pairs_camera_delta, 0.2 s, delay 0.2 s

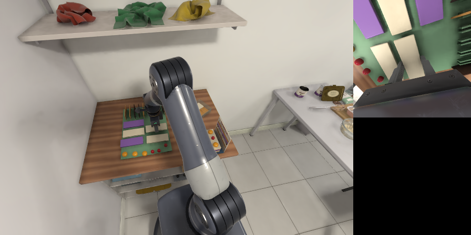R -122 55 876, 0 64 77, -19 -75 63, 46. Base. Head -16 50. Camera 741, 0 -64 -77

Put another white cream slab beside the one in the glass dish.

position x=+58 y=-42 z=-8 rotation rx=+0.2 ry=-5.2 rz=-6.3 grip=-1 | base forward=+0 left=+0 turn_left=+0.0 | head pan=+0.1 tilt=+0.0
